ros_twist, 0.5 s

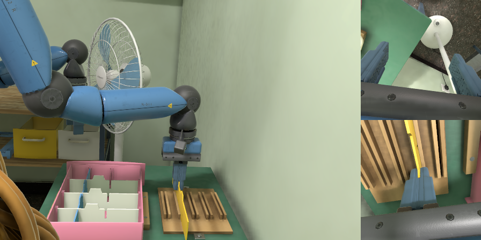R 536 -213 54, 0 0 -100, -94 35 0, 2. L 341 120 129, 0 0 -100, 0 100 0, 94. Base. Camera 110 -971 457, 47 85 -26, 88 -46 8

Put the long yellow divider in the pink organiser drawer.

right_twist: {linear: {x: -0.001, y: 0.000, z: 0.092}, angular: {x: 0.00, y: 0.00, z: 0.00}}
right_gripper: {position: 0.000}
left_twist: {linear: {x: 0.000, y: 0.000, z: 0.000}, angular: {x: 0.00, y: 0.00, z: 0.00}}
left_gripper: {position: 0.094}
cmd_vel: {linear: {x: 0.000, y: 0.000}, angular: {z: 0.000}}
